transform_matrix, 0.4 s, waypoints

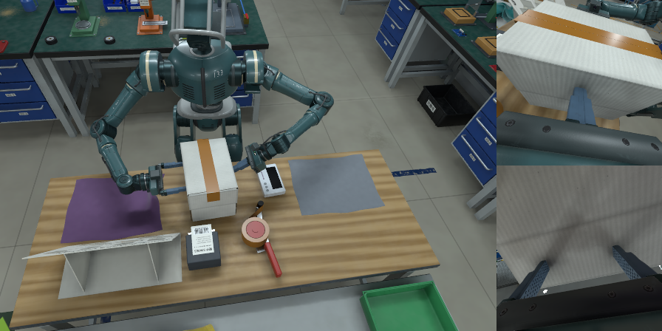R 454 -97 157, -14 99 -1, -99 -14 1, 110. L 429 115 161, 12 -83 -54, -99 -15 0, 0. Base. Camera 1192 48 1167, -61 10 -79, 9 99 5
right matrix: -0.007 -0.989 -0.145 0.454 -0.016 -0.144 0.989 -0.097 -1.000 0.009 -0.015 0.157; gripper: 0.110
left matrix: 0.080 -0.989 0.124 0.429 -0.534 -0.147 -0.832 0.115 0.842 0.000 -0.540 0.161; gripper: 0.000
base: 0.000 0.000 0.000

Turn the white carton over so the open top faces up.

right matrix: -0.005 -0.988 -0.157 0.451 -0.011 -0.157 0.988 -0.089 -1.000 0.007 -0.010 0.184
left matrix: 0.076 -0.990 0.120 0.428 -0.526 -0.142 -0.839 0.109 0.847 0.001 -0.531 0.187
